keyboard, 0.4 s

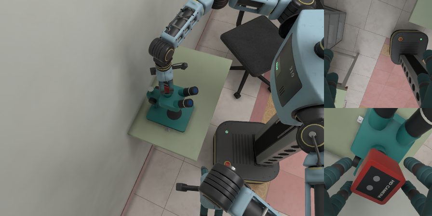R -60 809 487, -1 100 0, 11 0 -99, 66, tips 19 -41 131, 19 41 131, -19 41 131, -19 -41 131. L 72 678 39, 0 100 0, 10 0 99, 112, tips 19 66 131, 19 -66 131, -19 -66 131, -19 66 131. Base. Camera 1124, -9 90 42, 100 10 0

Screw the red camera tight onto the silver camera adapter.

R> q39
